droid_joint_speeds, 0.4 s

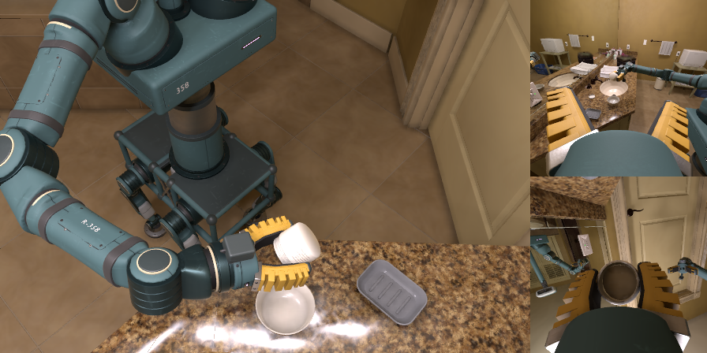R joints 68 88 95 80 144 -55 108, 656 -295 258, 46 87 -16, -89 46 0, 49. L joints 21 19 3 100 65 83 51, 541 195 470, 18 -98 -7, -98 -18 -11, 87. Torso joints 216. Camera 834 -550 890, -39 42 -82, 72 70 2

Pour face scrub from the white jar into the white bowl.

[0.00, 0.18, 0.17, -0.02, 0.02, -0.04, -0.05, 0.55, 0.00, 0.00, 0.00, 0.00, 0.00, 0.00, 0.00, 0.00, -0.001]
